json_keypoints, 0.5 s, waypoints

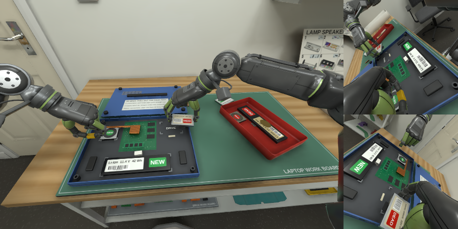R 449 -90 857, 1 0 -100, 21 98 0, 73, tips 15 2 125, 24 90 125, 7 90 125, -10 42 56, -22 41 51. L 406 204 853, 0 -1 -100, 5 100 -1, 10, tips 18 -29 107, 18 -63 109, 6 -45 63, -10 -43 55, -22 -42 50. Base. Head -7 43. Camera 104 -9 1204, 72 -9 -68, -12 -99 0
{"right": {"points": [448.5, -90.0, 976.8, 439.6, -135.9, 856.8, 458.7, -44.5, 856.8], "thumb": [14.7, 1.6, 124.5], "index": [23.9, 89.9, 125.3], "middle": [6.7, 90.1, 124.9], "ring": [-9.9, 41.9, 55.9], "little": [-21.9, 41.3, 50.8]}, "left": {"points": [405.8, 205.8, 973.3, 407.0, 219.5, 853.1, 405.6, 189.4, 853.5], "thumb": [17.7, -29.1, 106.9], "index": [18.1, -63.5, 108.5], "middle": [6.3, -44.9, 62.9], "ring": [-10.0, -43.2, 55.3], "little": [-22.2, -41.5, 50.4]}, "base": [0.0, 0.0, 0.000], "head": [-0.124, 0.751]}

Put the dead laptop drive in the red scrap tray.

{"right": {"points": [420.8, -236.1, 977.1, 395.1, -263.6, 856.6, 449.4, -207.0, 857.6], "thumb": [14.9, 15.3, 125.4], "index": [23.6, 83.4, 125.5], "middle": [6.5, 82.0, 124.2], "ring": [-10.0, 42.1, 55.8], "little": [-21.6, 41.4, 50.7]}, "left": {"points": [405.5, 204.6, 973.6, 406.5, 213.4, 853.5, 405.6, 193.4, 853.7], "thumb": [17.7, -37.7, 102.3], "index": [19.7, -53.0, 103.1], "middle": [6.3, -44.9, 62.8], "ring": [-10.2, -43.0, 55.4], "little": [-21.7, -41.5, 50.9]}}
